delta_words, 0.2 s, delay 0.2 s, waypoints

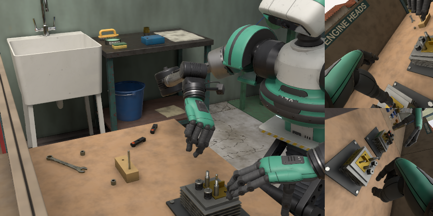R 75 500 916, -34 92 -18, 46 -1 -89, 8, tips 15 30 124, 16 63 126, 6 43 74, -10 40 66, -21 39 59. L 188 476 653, -35 94 5, 91 35 -22, 96, tips 15 12 123, 21 -106 124, 4 -106 125, -13 -107 122, -28 -104 102. Base. Camera 1441, -1 38 92, 100 2 0

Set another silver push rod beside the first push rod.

R left 88 down 10 away 54 tipaway 0 close 1t500500501i500500500m500500500r500500500l500500500 L right 1 away 1 tipaway 0 B500500500
